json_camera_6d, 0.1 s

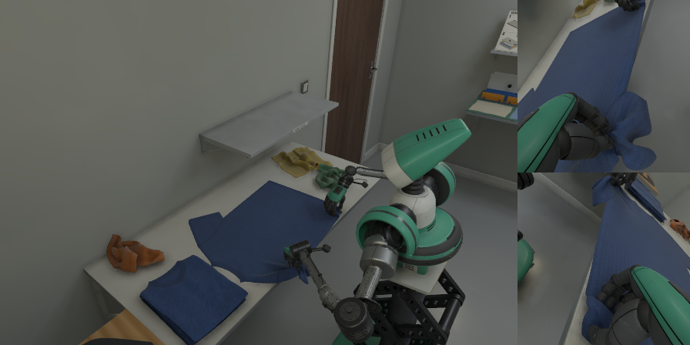R 388 199 1847, 1 85 52, -74 36 -57, 34, tips 14 20 124, 21 69 125, 4 68 125, -12 67 122, -28 67 109. L 159 382 1497, 3 85 53, 9 53 -85, 0, tips 16 -43 125, 22 -58 126, 5 -56 126, -12 -49 122, -27 -83 110. Base. Camera 1170, -2 -85 -53
{"right": {"position": [0.388, 0.199, 1.847], "rotation": [0.670, 0.386, -0.634, -0.742, 0.356, -0.568], "gripper": 0.034, "thumb": [0.014, 0.020, 0.124], "index": [0.021, 0.069, 0.125], "middle": [0.004, 0.068, 0.125], "ring": [-0.012, 0.067, 0.122], "little": [-0.028, 0.067, 0.109]}, "left": {"position": [0.159, 0.382, 1.497], "rotation": [0.995, -0.072, 0.065, 0.093, 0.526, -0.845], "gripper": 0.000, "thumb": [0.016, -0.043, 0.125], "index": [0.022, -0.058, 0.126], "middle": [0.005, -0.056, 0.126], "ring": [-0.012, -0.049, 0.122], "little": [-0.027, -0.083, 0.110]}, "base": [0.000, 0.000, 0.000]}

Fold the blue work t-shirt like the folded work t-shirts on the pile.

{"right": {"position": [0.387, 0.202, 1.847], "rotation": [0.669, 0.383, -0.636, -0.743, 0.353, -0.569], "gripper": 0.025, "thumb": [0.015, 0.024, 0.124], "index": [0.021, 0.065, 0.125], "middle": [0.004, 0.063, 0.125], "ring": [-0.012, 0.061, 0.122], "little": [-0.027, 0.062, 0.109]}, "left": {"position": [0.159, 0.381, 1.497], "rotation": [0.995, -0.072, 0.064, 0.093, 0.525, -0.846], "gripper": 0.000, "thumb": [0.021, -0.088, 0.097], "index": [0.020, -0.032, 0.114], "middle": [0.005, -0.040, 0.118], "ring": [-0.012, -0.049, 0.122], "little": [-0.027, -0.083, 0.110]}, "base": [0.000, 0.000, 0.000]}
